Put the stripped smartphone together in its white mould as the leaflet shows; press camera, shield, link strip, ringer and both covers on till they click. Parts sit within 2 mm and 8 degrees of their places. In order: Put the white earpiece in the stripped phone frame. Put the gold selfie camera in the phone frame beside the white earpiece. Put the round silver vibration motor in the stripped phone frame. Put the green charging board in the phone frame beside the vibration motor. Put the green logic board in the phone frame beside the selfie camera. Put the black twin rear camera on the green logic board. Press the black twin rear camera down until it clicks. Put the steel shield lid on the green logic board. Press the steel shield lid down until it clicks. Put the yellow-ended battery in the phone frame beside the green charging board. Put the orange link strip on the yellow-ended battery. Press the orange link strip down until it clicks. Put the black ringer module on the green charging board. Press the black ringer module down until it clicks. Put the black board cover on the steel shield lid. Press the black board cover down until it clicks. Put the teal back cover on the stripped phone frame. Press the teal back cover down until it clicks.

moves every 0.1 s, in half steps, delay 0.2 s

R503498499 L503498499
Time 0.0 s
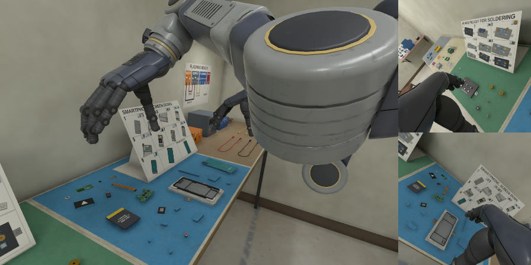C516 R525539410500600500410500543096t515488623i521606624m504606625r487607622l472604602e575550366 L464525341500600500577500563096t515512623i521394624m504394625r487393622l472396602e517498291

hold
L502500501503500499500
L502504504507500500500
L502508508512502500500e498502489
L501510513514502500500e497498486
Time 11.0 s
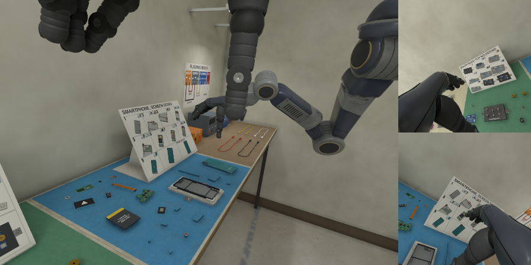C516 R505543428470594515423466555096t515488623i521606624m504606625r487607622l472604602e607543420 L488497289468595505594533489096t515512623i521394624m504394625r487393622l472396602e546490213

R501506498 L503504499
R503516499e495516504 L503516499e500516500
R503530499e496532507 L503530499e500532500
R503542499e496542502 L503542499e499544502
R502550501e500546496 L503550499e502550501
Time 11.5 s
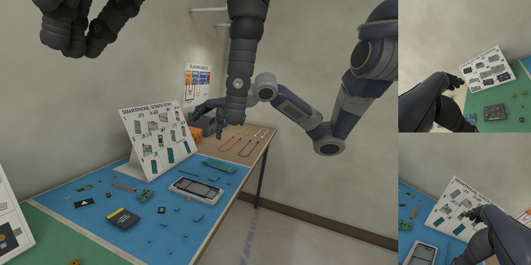C516 R505544427470594515423466555096t515488623i521606624m504606625r487607622l472604602e608545420 L489499289468595505594533489096t515512623i521394624m504394625r487393622l472396602e546491213

R502552501e502548494 L503552499e502552501
R503548499e499544497 L501546498e500548500
R503544499e498542499 L503544499e500544500
R503540499e497542501 L503542499e500542500
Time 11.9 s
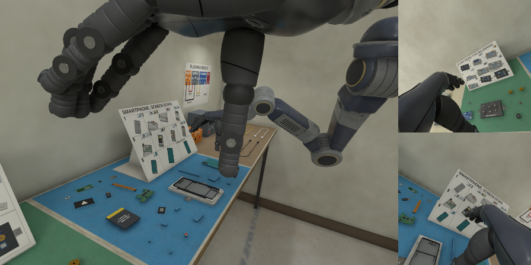C516 R505555428470594515423467555096t515488623i521606624m504606625r487607622l472604602e608555419 L489510289468595505594533489096t515512623i521394624m504394625r487393622l472396602e546502213

R503540499e496542502 L502540501e499542502
R503542499e497542501 L502542501e499544502
R502542501e497542501 L503542499e499542502
R502540501e496542502 L503540499e500542500
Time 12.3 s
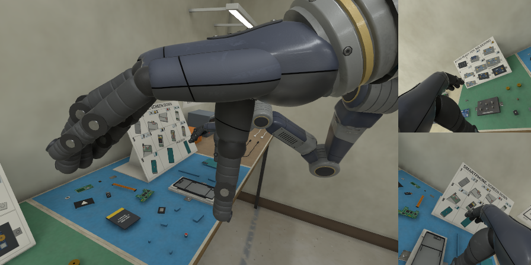C516 R505565427470594515423466555096t515488623i521606624m504606625r487607622l472604602e608565419 L489520289468594505594533489096t515512623i521394624m504394625r487393622l472396602e546512213

R503534499e493538507 L503534499e497538501
R503522499e491530511 L503522499e496526502
hold
hold
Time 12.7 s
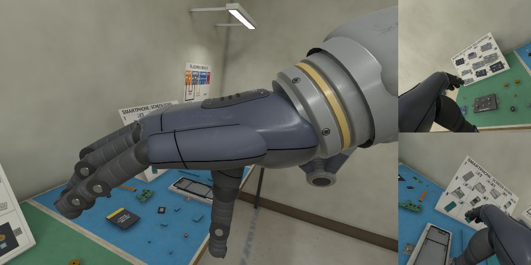C516 R505574427470594515423466555096t515488623i521606624m504606625r487607622l472604602e608574420 L489529289468595505594533489096t515512623i521394624m504394625r487393622l472396602e546521213

R503500499 L503500499
hold
hold
B500500499
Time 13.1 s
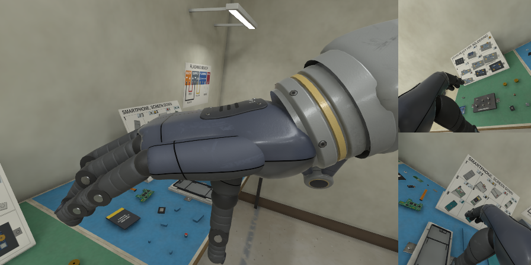C516 R505575427470594515423466555096t515488623i521606624m504606625r487607622l472604602e607576421 L489530289468594505594533489096t515512623i521394624m504394625r487393622l472396602e546522213

B504499493
B510497482
B517494469
B524491457
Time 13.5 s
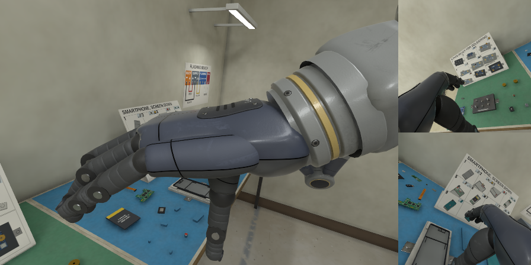C516 R506575429470594516424466556096t515488623i521606624m504606625r487607622l472604602e608576421 L488530291467594505594533488096t515512623i521394624m504394625r487393622l472396602e544523214

B530489446
B534487438
B537486432
B539485428
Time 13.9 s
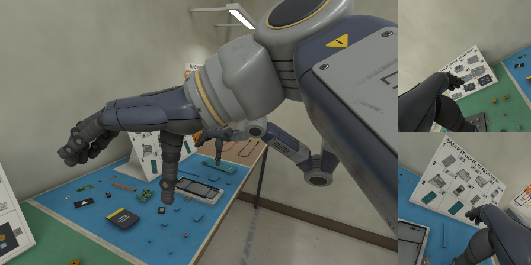C516 R511575450473594520433466566096t515488623i521606624m504606625r487607622l472604602e610576426 L473530315469594510591533474096t515512623i521394624m504394625r487393622l472396602e522523229

B540484426
B540484426
B538485429
B535486435
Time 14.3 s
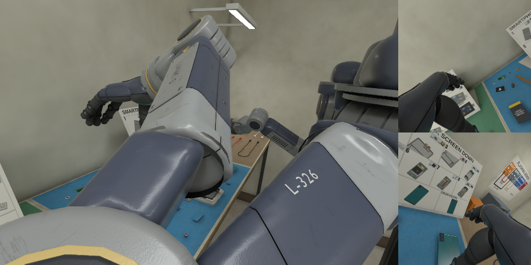C516 R525575479478594526449466579096t515488623i521606624m504606625r487607622l472604602e617576433 L458530356472595516583533455096t515512623i521394624m504394625r487393622l472396602e487523260

B531488444
B525491453
B519493464
B513496476
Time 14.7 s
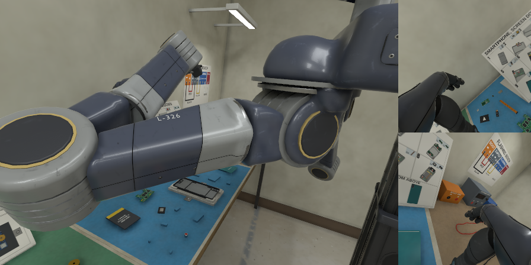C516 R542576501483594529465467588096t515488623i521606624m504606625r487607622l472604602e624576439 L454530394475595521573532440096t515512623i521394624m504394625r487393622l472396602e462522295

B506498489
hold
hold
hold
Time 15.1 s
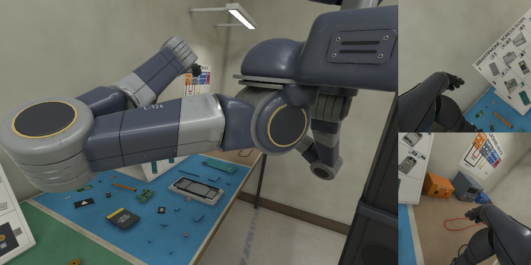C516 R549576508485594530471467590096t515488623i521606624m504606625r487607622l472604602e627576440 L454530406477595523569533435096t515512623i521394624m504394625r487393622l472396602e455522310

hold
hold
hold
hold
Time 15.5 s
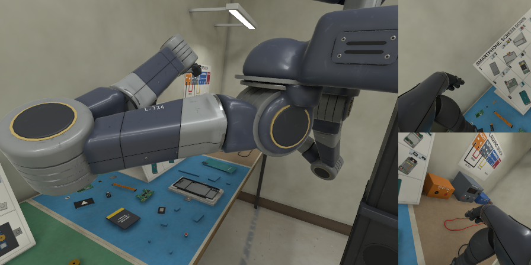C516 R549575507485594530471466590096t515488623i521606624m504606625r487607622l472604602e627576441 L454530405477595523569533436096t515512623i521394624m504394625r487393622l472396602e455523310

hold
hold
Li499500500m500513500r500505501
Li496500500m500539491r500528499l501515506
Li495500500m501556468r501560477l505546502
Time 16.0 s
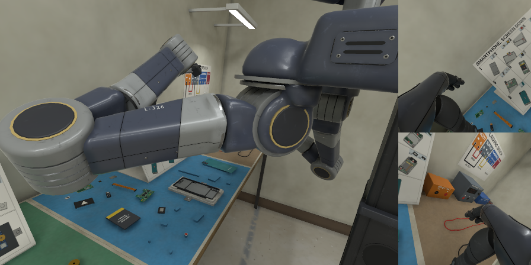C516 R549575507485594530471466590096t515488623i521606624m504606625r487607622l472604602e627576441 L454530405477594523569533436096t515512623i521394624m504394625r487393622l472396602e455523310

Li495500500m502546454r502559452l507563478
Lm502523460r505534447l506547454
Lm501506479r502508467l504519458
Lr500500489l501501477
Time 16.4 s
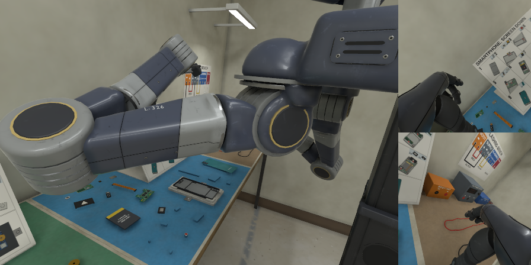C516 R549575507485594530471466590096t515488623i521606624m504606625r487607622l472604602e627576441 L454530405477595523569533436074t515512623i516395624m505450596r488452600l475442604e455523310

Lr500500498
Lm500500499r500500499
L501500498t500497501i500508502l500500499
L491506499500498500500t500489502i500517500
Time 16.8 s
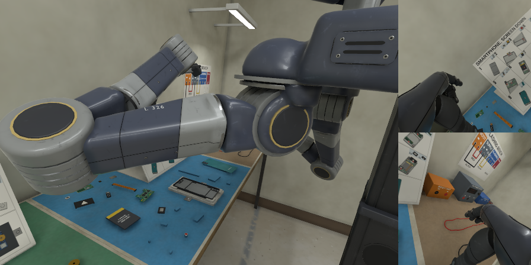C516 R549575507485594530471466590096t515488623i521606624m504606625r487607622l472604602e627576441 L454530405477594523569533436072t515512623i515395624m506456575r490460567l479461561e455523310

L481512497501494498500t500489501i500516497
L469524497503484495500t500488500i500512491
L461538499504472493500t500491497i501512484
L457548501507462493500t500490491i501511486
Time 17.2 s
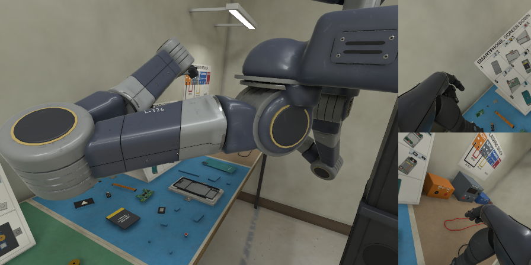C516 R549575507485594530471466590096t515488623i521606624m504606625r487607622l472604602e627576441 L451532405477595523572532438052t515502625i515412623m506456574r490460566l478461560e455524310

L453554499509458494500t500488483i501510492e499524521
L454558497510456495500t500490485i501509498e500526522
L456558498510454495500t501489490i502511500e499532528
L456558498512454496500t501490497i501505500e501534532
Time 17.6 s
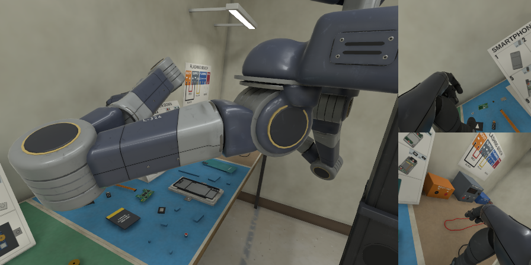C516 R549576507485594530471466590096t515488623i521606624m504606625r487607622l472604602e627576441 L440544405476595521588530463031t516487612i516426608m506456574r490460566l478461560e455529313

L456558498514454497500t501488499i500504500
L457558497512456496500t500498500i500502499
L457558497510456495500t500496498i501509496m500500498r500499498l501499498
L456560498510456492500t500501500i500501500m500500501r500499500l501500500e506530539
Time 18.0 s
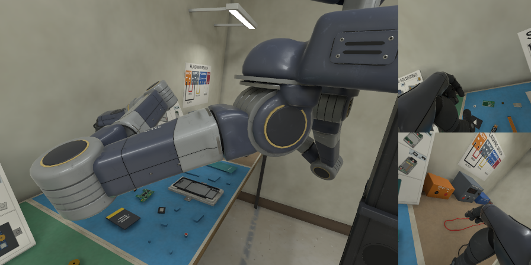C516 R549575507485594530471466590096t515488623i521606624m504606625r487607622l472604602e627576441 L430557405473594521596528499014t517474607i517434608m506456574r490460566l478461560e456537318

L456560498509456489500t501497500m500500501e505524541
L454560497506456487500t501499500i500499501m500500501r500500501e505522544
L454560497505456484500t501491497i502508497m500500497r500500498l500500498e505518548
L453558496502458482500t500499500i500501500m500500499r500501500l500499500e503510552
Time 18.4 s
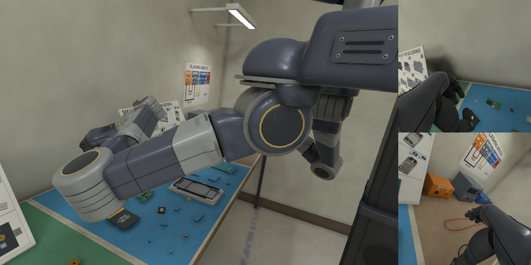C516 R549575507485594530471466590096t515488623i521606624m504606625r487607622l472604602e627576441 L420571405473595518592520533012t517473606i518436607m506456574r490459566l479461560e457544326

L453560496497460479500t500500501i499497501m500500501e501502558
L453560496493462477500r500500501l500500501e500494567
L451560495492464476500e502488572
L455558493491472477500e502482572
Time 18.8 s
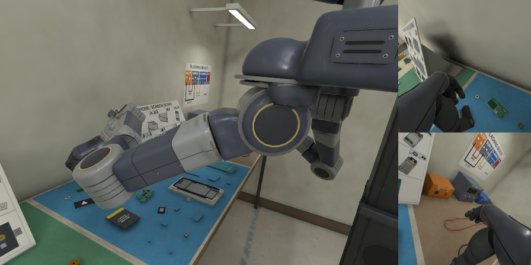C516 R549575507485594530471466590096t515488623i521606624m504606625r487607622l472604602e627576440 L409585404483598510579507561008t518470606i518437607m506457574r490460566l479460560e458547338

L459554490490478479500
L469540490491488487500
L480526490496496495500
L490514494
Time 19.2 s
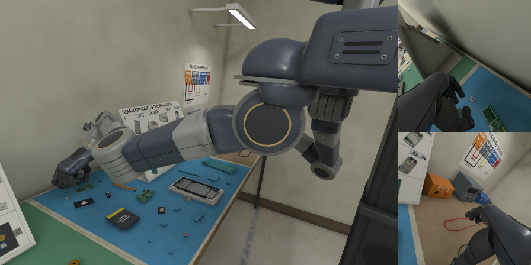C516 R549575507485594530471466590096t515488623i521606624m504606625r487607622l472604602e627576441 L400598403499600501566500575010t518471607i518436608m506456574r490460566l479461560e459543353

hold
hold
hold
hold
hold
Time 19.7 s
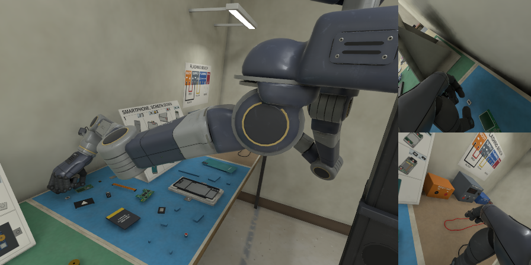C516 R549575507485594530471466590096t515488623i521606624m504606625r487607622l472604602e627576441 L398601402500600500565500576010t518471607i518436608m506456574r490460566l479461560e460543357

L500498496
hold
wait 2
L503494499502496504500
L502490501505490508500
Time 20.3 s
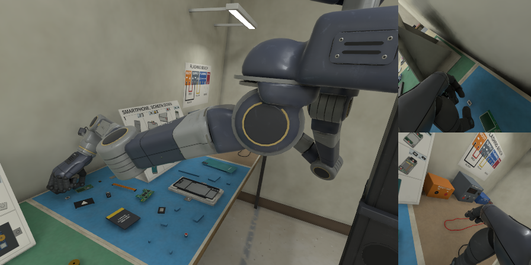C516 R549575507485594530471466590096t515488623i521606624m504606625r487607622l472604602e627576441 L398600401500600500565500576010t518471607i518436608m506456574r490460566l479461560e460543357

L502490501509484513500
L504492500510478518500
L504498500513474520500
L503502499514474519500
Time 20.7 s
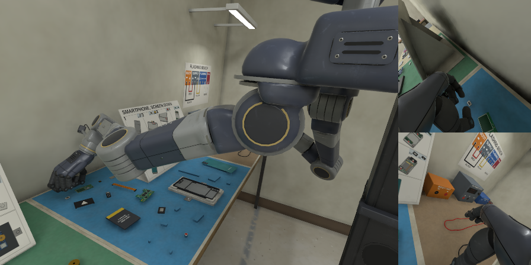C516 R549575507485594530471466590096t515488623i521606624m504606625r487607622l472604602e627576441 L398599402492600504558501581010t518471607i518436608m506456574r490460566l479461560e460543356

L502506497510482514500
L502508497506488509500
L501506498
hold
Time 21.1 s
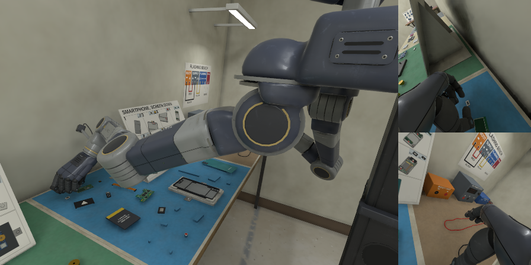C516 R549575507485594530471466590096t515488623i521606624m504606625r487607622l472604602e627576441 L398600402479597510544500590010t518471607i518436608m506456574r490460566l479461560e461546355

L501498498
hold
L500500496
L496518488502498501500
L493534481502496501500
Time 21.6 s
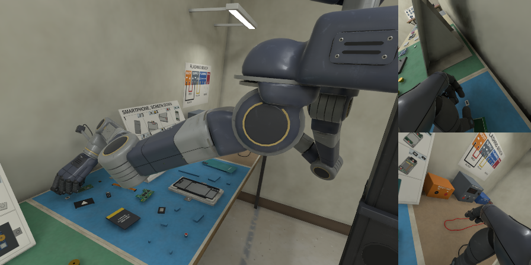C516 R549575507485594530471466590096t515488623i521606624m504606625r487607622l472604602e627576441 L398600402478597510542500591010t518471607i518436608m506456574r490460566l479461560e461547355

L495534485500496500500
L500524496
L503512499
hold
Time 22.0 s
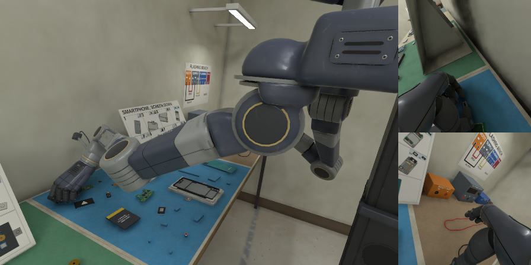C516 R549575507485594530471466590096t515488623i521606624m504606625r487607622l472604602e627576441 L396607400477597510540500592010t517471606i518436608m506456574r490460566l479461560e462549355

L502508497
hold
Lt500497501i501503501
Lt500496501i501504501
hold
Lt500496500i500505500
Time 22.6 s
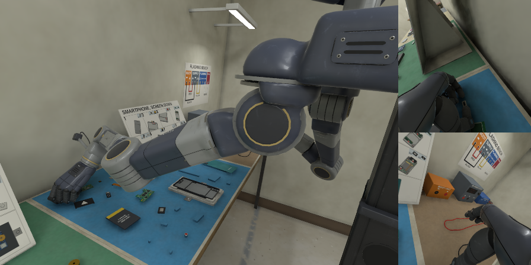C516 R549575507484594530471466590096t515488623i521606624m504606625r487607622l472604602e627576441 L396607400477597510540500591009t518470606i518436607m506456574r490460566l479461560e462549355

Li500505500
Li500505500
Lt499498501i500504501
Lt500501500i500501500
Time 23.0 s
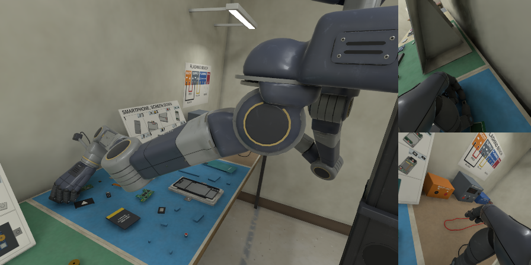C516 R549575507484594530471466590096t515488623i521606624m504606625r487607622l472604602e627576441 L396607400477597510540500591002t518466606i519442607m506456574r490460566l479461560e462549355

Lt500498499i501502499m500500497r500500498l500500498
Lt500498498i501502498r500500497
L503506499t499497499i500503499m500500497l501500497
L503500499m500500497r500500497
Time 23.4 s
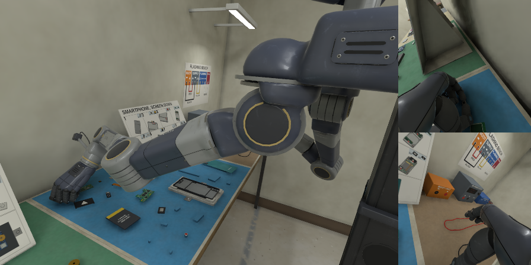C516 R549575507485594530471466590096t515488623i521606624m504606625r487607622l472604602e627576441 L396607400477597510540500592002t518466606i519443607m506456574r490460566l479461559e462549355

L501492498i500504499m500500497r500500497l501499497
L502482497
L502476497t501498499i501503499m500500497r499500497l500500498
L501482498t501499499r499499498l499499499
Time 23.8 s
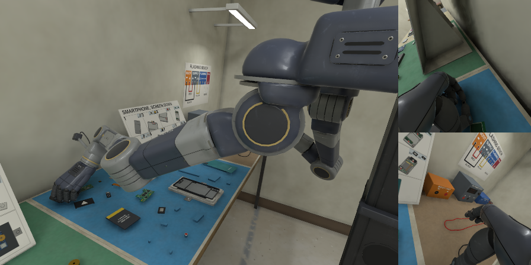C516 R549576507485594530471466590096t515488623i521606624m504606625r487607622l472604602e627576441 L396607400478597510540500592001t517466606i518443608m506456570r491460562l479461556e462549355

Li500502499m500500499
L503498499r500499500
Lm500500501r500499501l501500501
hold
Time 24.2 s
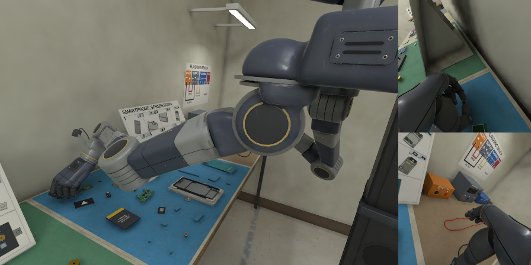C516 R549575507485594530471466590096t515488623i521606624m504606625r487607622l472604602e627576441 L396603400477597510540500592001t518466606i519443608m506456567r490459559l478459554e462548354

Le496490502
Le490480501
Le487474499
Le486472500
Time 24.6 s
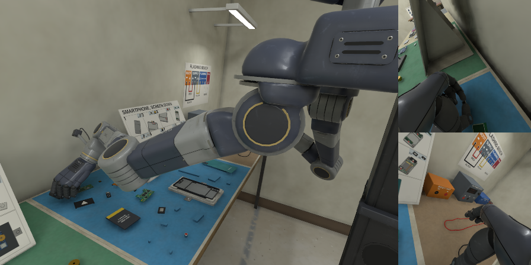C516 R549575507485594530471466590096t515488623i521606624m504606625r487607622l472604602e627576440 L397603400478597510540500592001t518466606i518443608m506456568r490459560l479459555e461547354

Le486468500
L501498498e489470502
Le490472505
hold
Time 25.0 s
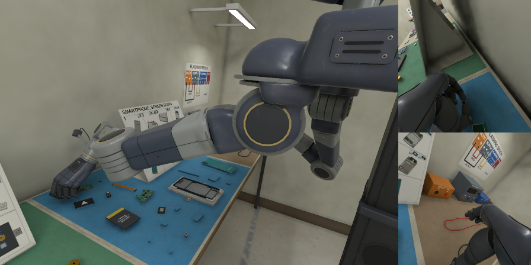C516 R549575507485594530471466590096t515488623i521606624m504606625r487607622l472604602e627576440 L396603400477597510540500592001t518466606i518443608m506456568r490459560l479459555e458541353

hold
hold
L511486502500502500500
L522474507499506502500
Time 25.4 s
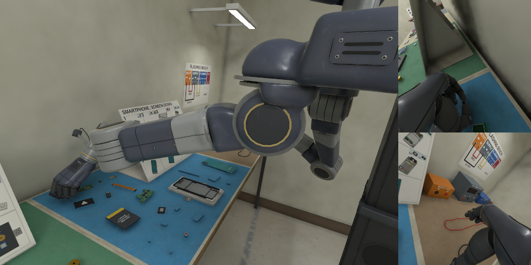C516 R549575507485594530471466590096t515488623i521606624m504606625r487607622l472604602e627576441 L396603400477597510540500592001t518466606i518443608m506456568r490459560l479459555e457538353

L537468512498518503500
L551468516495532504500e489488465
L559472519493544507500e489486462
L561478520492552509500e491488459
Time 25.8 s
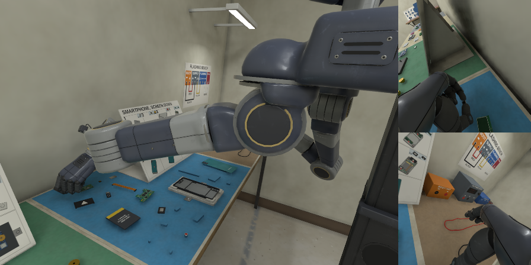C516 R549575507485594530471466590096t515488623i521606624m504606625r487607622l472604602e627576441 L401599402477597511546501589001t518466606i518443608m506456568r490459560l479459555e456537350

L558482520490556508500t499497499i501504498e493490462
L555484521490558508500l500500499e494486465
L554488520492558509500m500500499r500500499e494484465
L553492517493556512500t500496499i500505498m500499498r500499498l500500498e494482468
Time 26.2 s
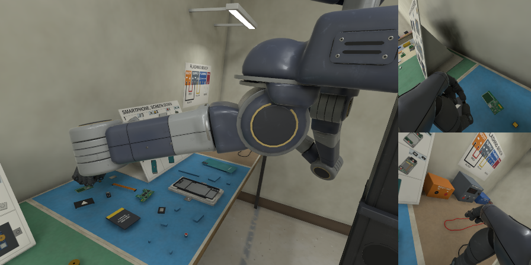C516 R549575507485594530471466590096t515488623i521606624m504606625r487607622l472604602e627576441 L414593407476596514576510565001t518466606i518443608m506456568r490459560l479459555e453534341

L553492517493556512500e495480471
L553494517493556512500t501497499i501503499e495476471
L551494516491556514500m500500501r500500501l501500501
L550496518491556514500
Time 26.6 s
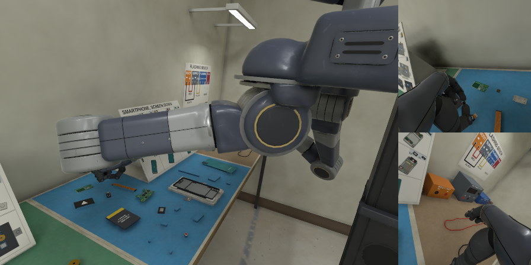C516 R549575507485594530471466590096t515488623i521606624m504606625r487607622l472604602e627576441 L425591411475595519595520525002t517466607i519444608m506456566r490458559l478459553e452530334

L550496518493556512500m500501502r500501502e497472479
L549496517491556511500e496464483
L550498518488558511500e498466489
L549498517488556511500e497464486
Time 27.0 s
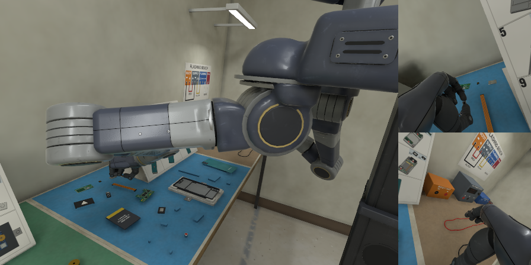C516 R549575507485594530471466590096t515488623i521606624m504606625r487607622l472604602e627576441 L437591415474594523594530482001t518466607i519444608m506456567r490458560l479459554e451524329

L549498517487556509500e499460494
L550500518487556506500e499452502
L549502519485556505500
L549500519485556502500
